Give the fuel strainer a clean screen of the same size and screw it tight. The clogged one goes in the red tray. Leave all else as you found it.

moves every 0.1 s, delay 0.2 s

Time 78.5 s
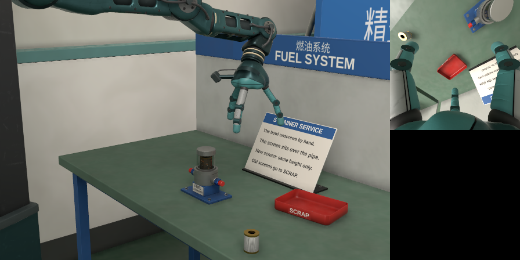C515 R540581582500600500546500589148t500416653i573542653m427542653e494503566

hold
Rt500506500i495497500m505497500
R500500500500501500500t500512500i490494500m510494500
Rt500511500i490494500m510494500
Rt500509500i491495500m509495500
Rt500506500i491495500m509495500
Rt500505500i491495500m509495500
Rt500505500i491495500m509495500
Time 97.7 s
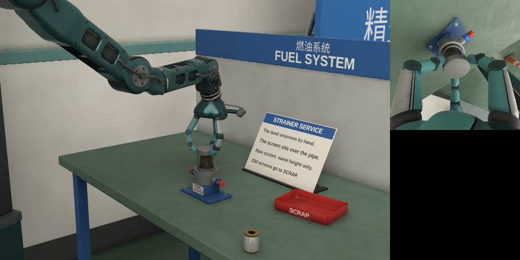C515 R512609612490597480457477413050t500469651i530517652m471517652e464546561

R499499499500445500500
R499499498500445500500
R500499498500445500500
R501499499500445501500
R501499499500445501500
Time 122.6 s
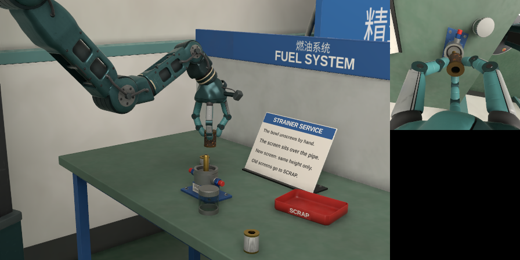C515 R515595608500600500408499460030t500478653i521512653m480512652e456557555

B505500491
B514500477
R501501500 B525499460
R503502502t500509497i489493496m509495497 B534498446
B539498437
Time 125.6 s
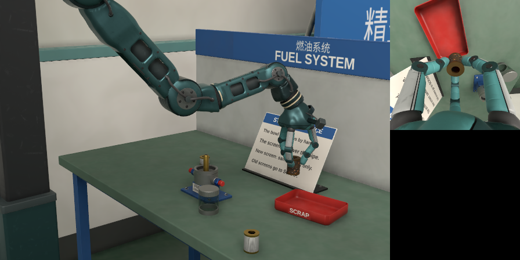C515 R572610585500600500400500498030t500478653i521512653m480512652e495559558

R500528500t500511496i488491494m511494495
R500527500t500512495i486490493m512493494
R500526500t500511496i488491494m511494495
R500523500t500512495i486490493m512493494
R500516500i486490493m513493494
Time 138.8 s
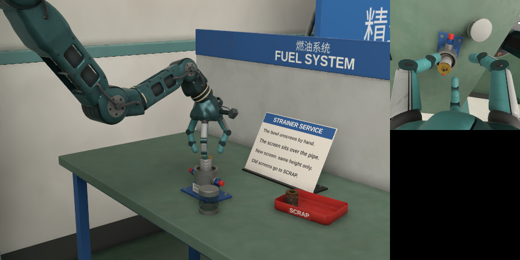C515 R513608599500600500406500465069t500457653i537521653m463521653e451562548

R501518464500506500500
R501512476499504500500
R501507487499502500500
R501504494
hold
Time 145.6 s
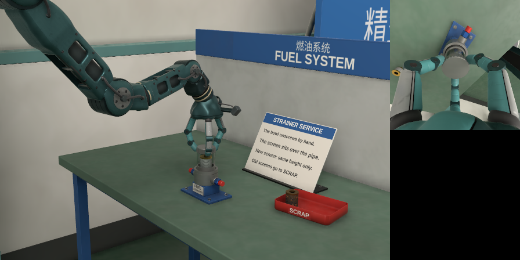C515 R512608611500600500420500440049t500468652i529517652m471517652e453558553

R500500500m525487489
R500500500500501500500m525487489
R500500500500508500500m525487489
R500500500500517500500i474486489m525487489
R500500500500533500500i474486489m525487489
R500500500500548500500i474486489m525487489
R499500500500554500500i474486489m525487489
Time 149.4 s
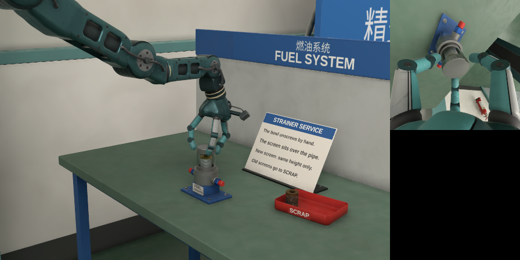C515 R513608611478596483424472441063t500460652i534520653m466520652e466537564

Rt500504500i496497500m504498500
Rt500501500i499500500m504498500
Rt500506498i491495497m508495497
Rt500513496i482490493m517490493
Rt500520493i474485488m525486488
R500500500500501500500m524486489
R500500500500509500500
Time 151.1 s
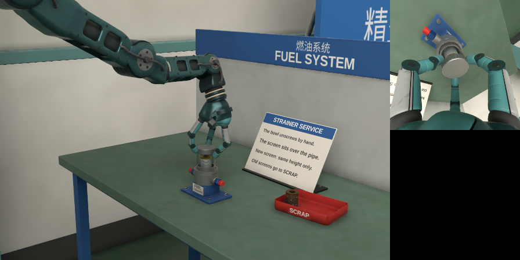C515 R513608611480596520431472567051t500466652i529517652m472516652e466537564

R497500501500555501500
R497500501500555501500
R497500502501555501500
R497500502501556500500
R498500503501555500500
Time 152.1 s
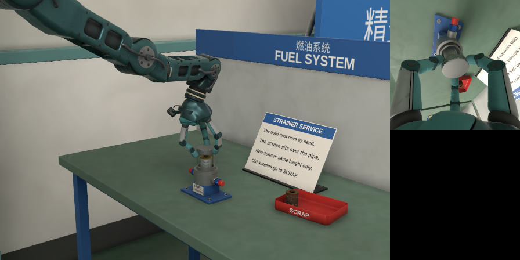C515 R512609611527596507592472528051t500466652i529517652m471517652e467536565

R501500503500555499500
R502500503500555499500
R502500503500555499500
R502500502500555499500
R502500502500555499500
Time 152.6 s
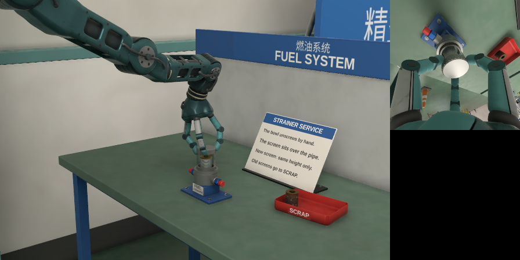C515 R512609611520596480570472435051t500466652i529517652m471517652e467535565

R503500501500555499500
R503500501500555499500
R502500500499555499500
R502500500499552500500
R501500500500534500500
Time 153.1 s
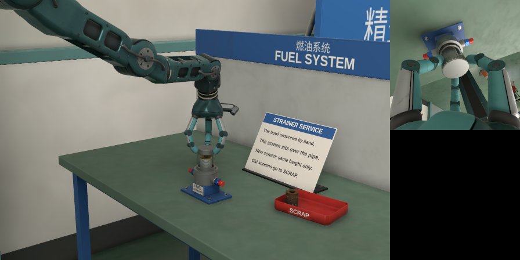C515 R512609611493596473479472406051t500466652i529517652m471517652e467536564

R500500500500513500500
R500500501
R500500501499500500500
hold
hold
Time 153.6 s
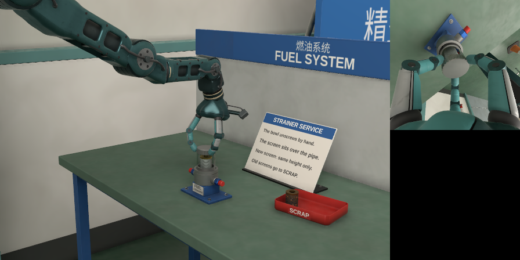C515 R512609611483596478443472423051t500467652i529517652m471517652e467537564

R501501501500500500500
hold
hold
hold
R500500501499498501500t500516495i478487491m522488491
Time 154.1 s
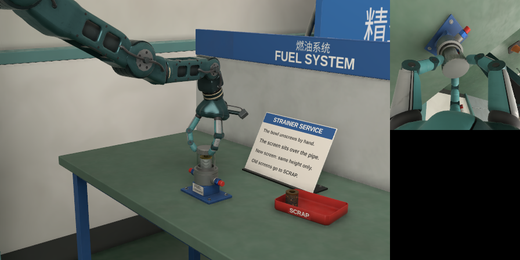C515 R512609611484596478442473423050t500467652i529517652m471517652e466537564

R500500501499496501500t500507498i490494497m510495497
R500500501499493501500t500499500i499500500m500500501
R499500501499487500500i501500500m499500500
R498500500499469500500t500498500i501501500m499501500
R497501500499452501500t500498500i501501499m499501499
R497501500500445501500t500496500i503502499m498501499
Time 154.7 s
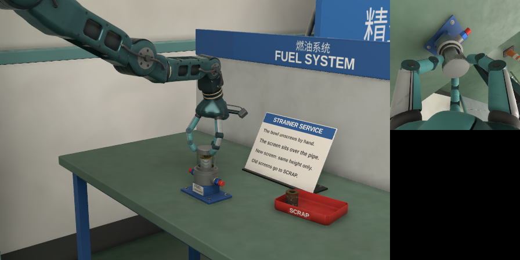C515 R513609612486596476451472418054t500466652i531518653m469518653e467536565

R498500499500444501500t500495501i504502500m496502500
R498500498500444500500m496502500
R498499499501445500500
R498500499500444501500t500499500
R499500498500444501500
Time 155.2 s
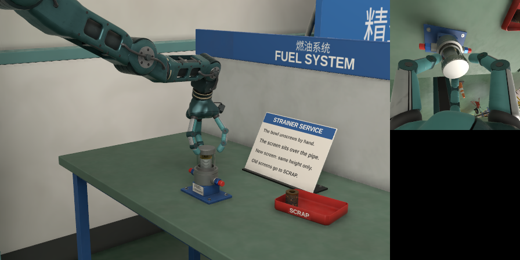C515 R512609611513596474541471414063t500460652i535520652m466520652e467536565

R499500498500444500500
R500500497500444500500
R500499498500445500500
R500499498500445500500
R500500498500444500500
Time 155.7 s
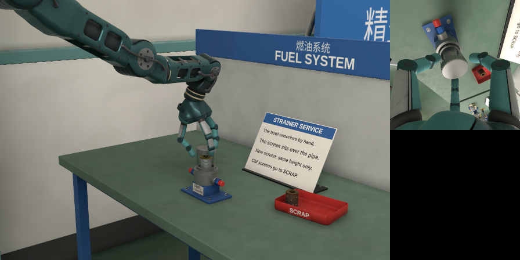C515 R512609611529596498596471493066t500459652i536521652m464521652e467536565

R501500498499444500500
R501500499499444500500
R501500500500444500500
R501500500500444500500
R501500500500444500500
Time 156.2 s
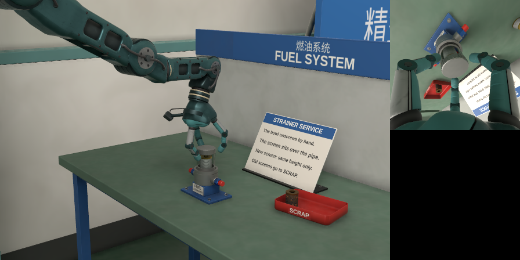C515 R512609611516596524553471580066t500459652i536521652m464521652e467536565

R501500501500444500500
R502500501500445500500
R502500501500445500500
R501500501500444500500
R501500502500444499500
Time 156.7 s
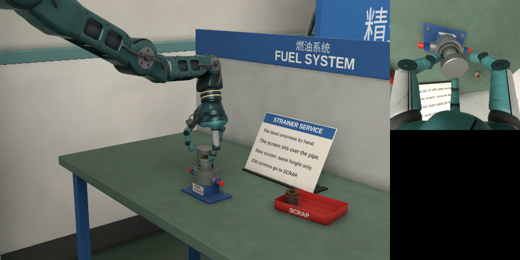C515 R512609611487596526458471586066t500459652i536521652m464521652e467536565

R500500502500444499500
R500500502500444500500
R500500502500445500500
R500500502501445500500
R500500502501448500500
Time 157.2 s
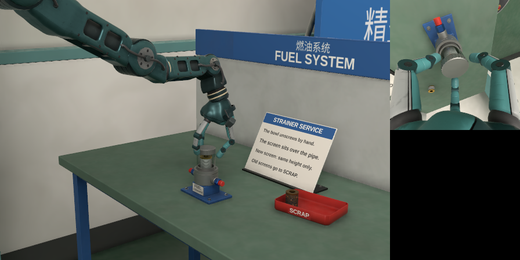C515 R512609611471596501404471505066t500459652i536521652m464521652e467536565

R501500501500468499500
R501500500500489499500
hold
hold
Rt500503500i498499500m502499500
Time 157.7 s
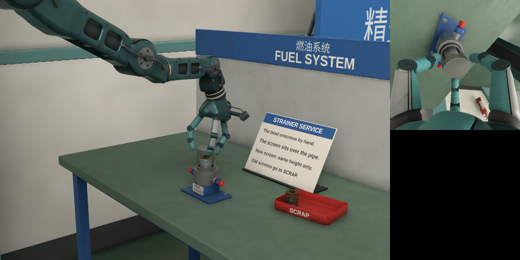C515 R513609612478596482424472441066t500459652i536521652m464521652e467536565

Rt500505500i496498500m504498500
Rt500505500
Rt500505500i496498500m504498500
Rt500505500i496498500m504498500
Rt500505500i499499500m504498500
Rt500500499i501500500m504498500
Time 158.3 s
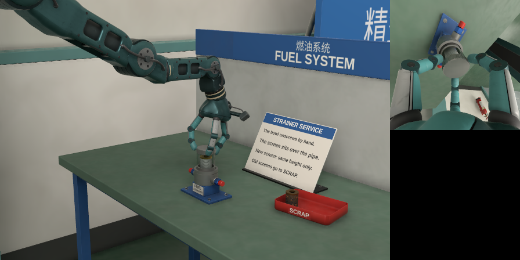C515 R513609612478596483424472442057t500464652i532519652m468519652e467537565

Rt500505499i494497499m505497499
Rt500512496i484491495m514492495
Rt500520493i475485489m522487490
R500500499500501500500t500521492i474485488m524486489
R500500499500509501500
R500499499500521501500
R499499498500536500500
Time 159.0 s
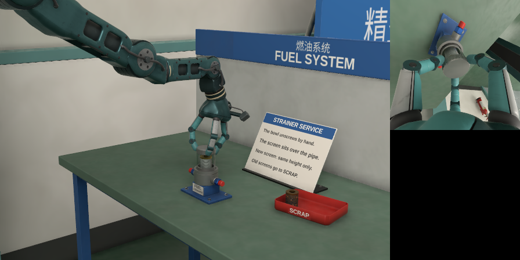C515 R513609612477596483423472443050t500468652i530517652m471517652e466537565

R499499497500549500500
R498499497499554501500
R498499497499555501500
R497500498499555500500
R497499498500556500500
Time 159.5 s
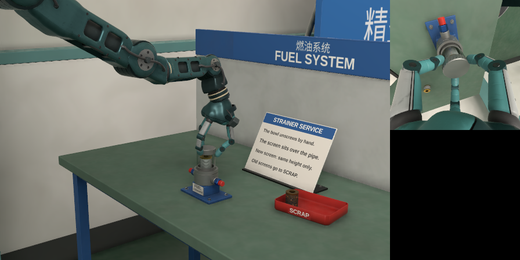C515 R513609611472596505405471516050t500468652i530517652m471517652e467537564

R496499499500555501500
R496500500500555501500
R496500501500555501500
R496499501500555501500
R496499502500555501500
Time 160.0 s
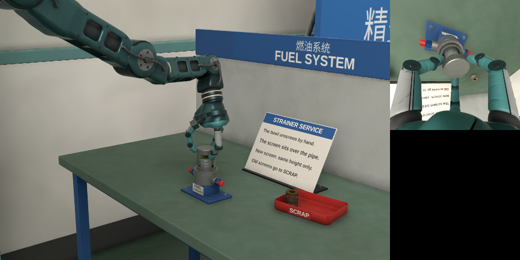C515 R513609610491596527466472590050t500468652i530517652m471517652e466537564

R497500503500555501500
R497500503501555501500
R498499504501556500500
R499499504501556500500
R499500504501555500500
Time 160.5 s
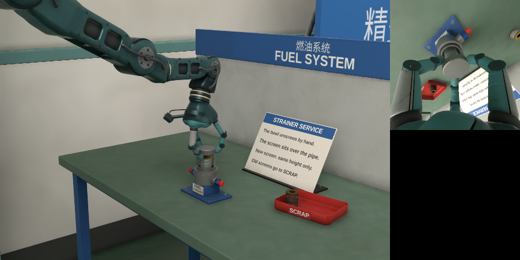C515 R512609610518596522560472575050t500468652i530517652m471517652e467536565

R500500504501555500500
R501500504501555500500
R502500504501555500500
R502500503500555499500
R503500503500555499500
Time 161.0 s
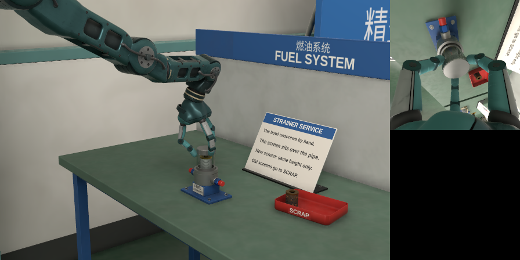C515 R511609611527596495595472486050t500468652i530517652m471517652e467536565

R503500502500555499500
R503500501500555499500
R503500501500555500500
R503500500500555500500
R503500499499555499500
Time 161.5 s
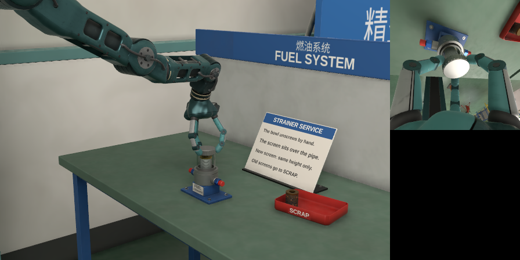C515 R512609612510596473536472411050t500468652i530517652m471517652e467536565

R502500498499555499500
R502500498500551500500
R501500499500532500500
R500500499499512500500
hold
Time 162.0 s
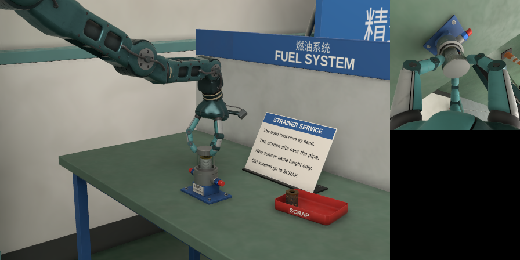C515 R513609612484596477447472420050t500468652i530517652m471517652e467537564

hold
R499499499500498500500t500514495i481489492m519490492
R499499499500497500500t500505499i493496498m507496498
R499500499499494500500t500499500i501500500m499500500
R499500499499487501500t500499500m499501500
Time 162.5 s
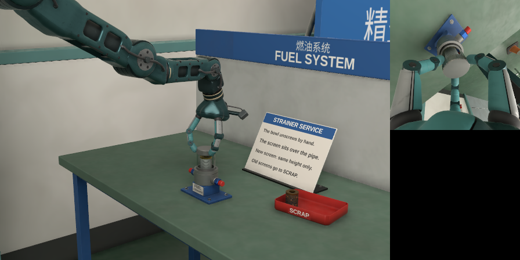C515 R512609612484596478444472422051t500468652i530517652m471517652e467537564

R498500499500470501500t500499500i501501500m499501500
R498500500500454500500t500498500i502501500m498501500
R497500500500446500500t500495500i505503500m496502500
R497500500500444500500t500494500i504502500m496503500
R498500499500444500500
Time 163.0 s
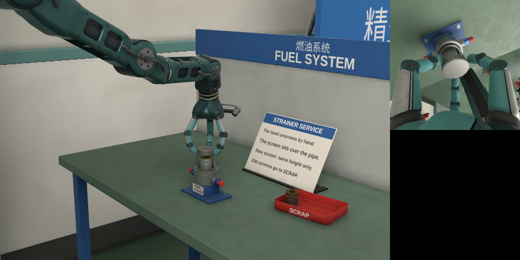C515 R512609611497596471491471405057t500464652i532519652m468518652e467537565

R499499499500444501500t500498500
R499499499500444501500
R499500499501444500500
R499500498501444500500
R500499497500445500500
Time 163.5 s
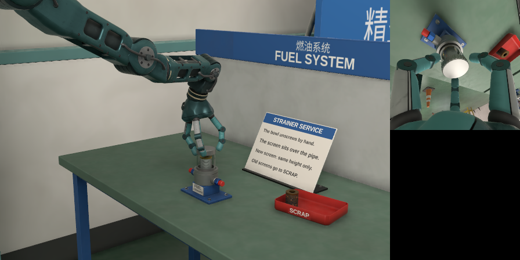C515 R512609611524596484579471446066t500458652i536521652m464521652e467536565

R500499498500445500500
R500500498500444500500
R501500498499444500500
R501500499499444500500
R501500500500444500500
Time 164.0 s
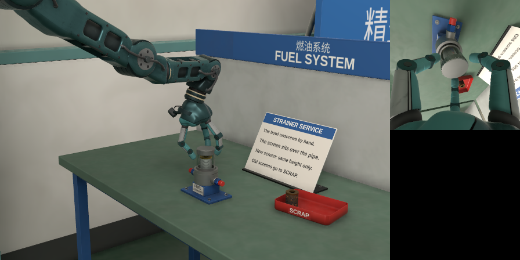C515 R512609611526596513586471542066t500458652i536521652m464521652e467537564

R501500499500444500500
R501499499500445500500
R501499500500445500500
R501500501500444500500
R501500501500444500500
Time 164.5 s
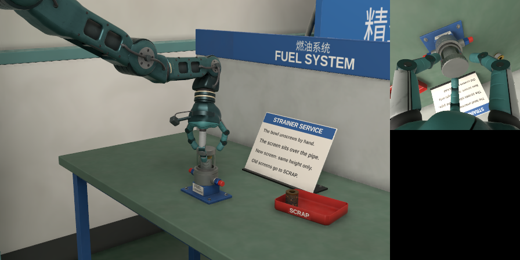C515 R512609611502596529507471595066t500458652i536521652m464521652e467536565

R501500501500444500500
R501500502500444500500
R501500502500444499500
R501500502500445499500
R501501502500445500500
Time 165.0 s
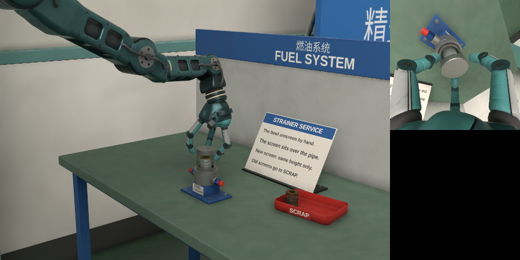C515 R512609611475596515420471552066t500458652i536521652m464521652e467535565

R500500502501444500500
R500500502501445500500
R500500501500448500500
R500500501500467500500
hold
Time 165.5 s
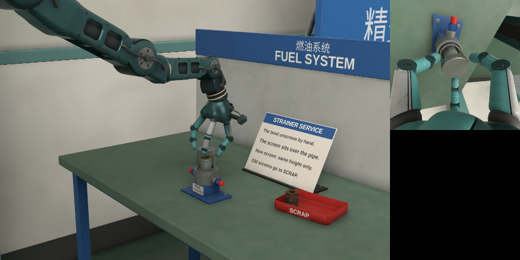C515 R512609611474596487414471457066t500458652i536521652m464521652e467536565

hold
hold
Rt500503500i498499500m502499500
Rt500505500i496498500m504498500
Rt500505500
Rt500505500i496498500m504498500
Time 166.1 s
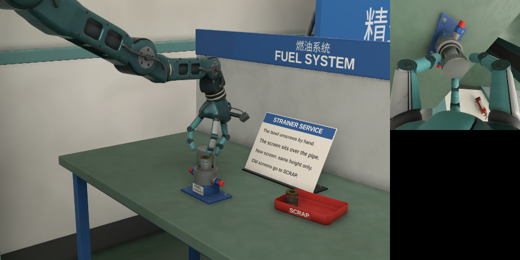C515 R512609611477596482424471442064t500460652i535520652m465520652e467536565

Rt500505500i496498500m504498500
Rt500499500i496498500m504498500
R500499500t500499500i501500500m504498500
Rt500506498i494496498m506497498
Rt500518494i480489492m519489492
Rt500528490i468482484m531482484
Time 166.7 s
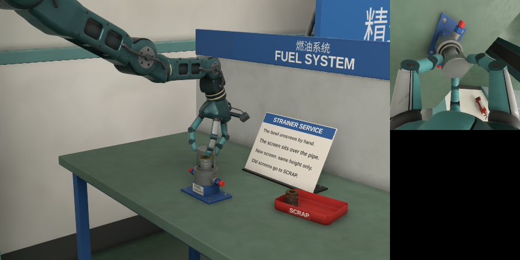C515 R512609611477596482424471442055t500463653i532518653m470517653e467536565

R500500500500501500500t500529488i465480481m534481481
R500499499500509500500
R500499498500521500500m533481481
R500499498500537500500
R500499497500550500500
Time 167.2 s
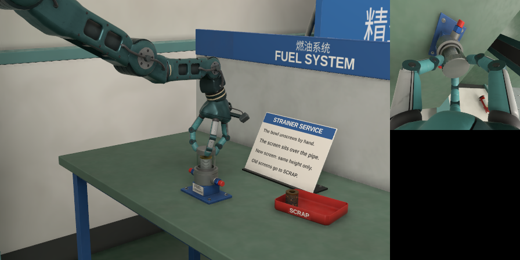C515 R512609611476596485419472449050t500467652i530517652m472516652e467536565

R499499497500556501500
R499499497499557501500
R498499498499557501500
R497499498500558500500
R497499498500558500500
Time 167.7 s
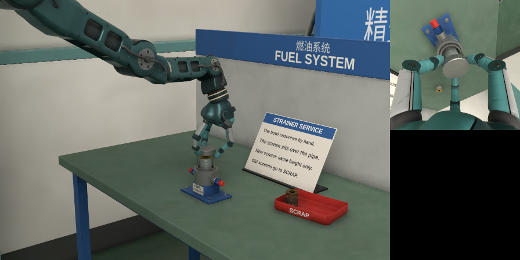C515 R513609611474596511412471538050t500467652i530517652m472516652e467537564

R497499499500557501500
R497499500500557501500
R497499501500557501500
R497499501501557500500
R497499502501557500500i466482481m534482481
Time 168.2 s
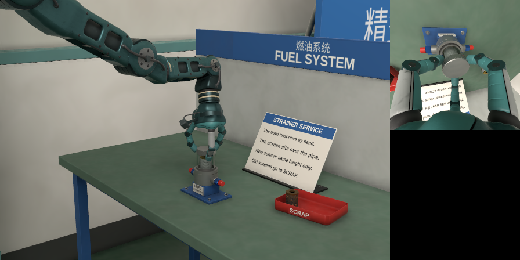C515 R512610610498596528493472596050t500467652i529517652m472516652e467536565

R498499503501557501500i465482481m534482481
R498499503501557501500i465482481m534482481
R499499504501557500500i465482481m534482481
R499499504500557500500i465482481m534482481
R500499504500557500500i465482481m534482481
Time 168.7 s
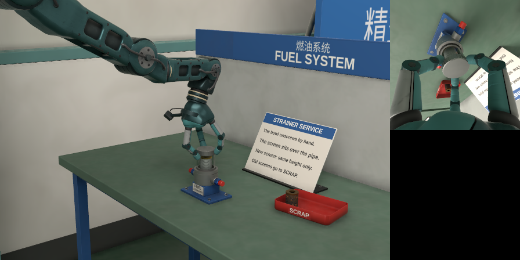C515 R512610610524596515581472552050t500467652i529517652m472516652e467536565

R501499504501557499500i465482481m534482480
R502499503501557499500i465482481m534482480
R502499503500557499500i465482481m534482480
R503499503500557499500i465482481m534482481
R503499502500558499500i465483481m534482481
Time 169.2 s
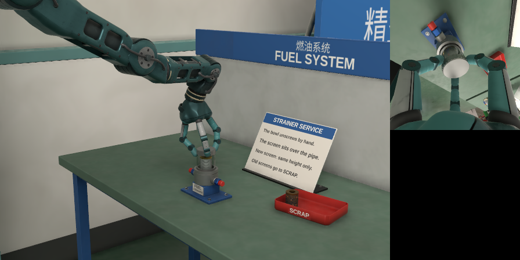C515 R512610611524596486584472454050t500467652i529517652m472516652e467536565

R503499501500557499500i465483481m534482480
R503499501500556499500i465483481m534482481
R503499500500550499500i465483481m534482481
R502499500500542500500i465483481m534482481
R502499500500535500500i465483481m534482481
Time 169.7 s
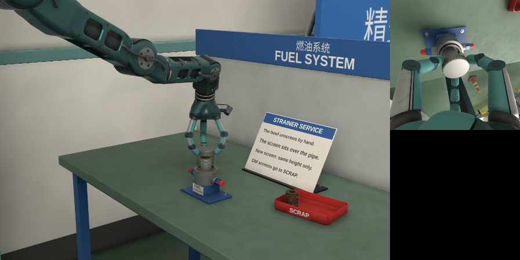C515 R512610611500596472500472404050t500467652i529517652m472516652e467536565

R502499500500530500500i465483481m534482481
R500500499499526500500t500526489i465483481m535482480
R500500499499522499500i464483481m535482480
R499500501499513500500i467485483m537481479
R498500500t500524490i466485482m537481479
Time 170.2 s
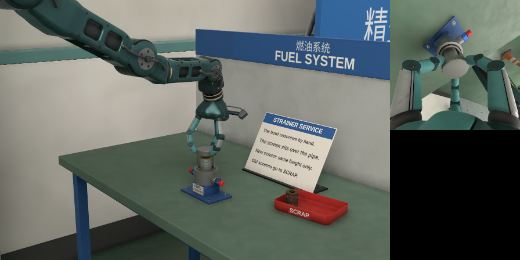C515 R513610611485596477450473418049t500469651i528516651m469518653e467536564

Ri466485482m538481479
R497500499i466486482m538481479
Ri465486482m538481479
Ri465486482m538481478
Rt500517494i473488488m530485486
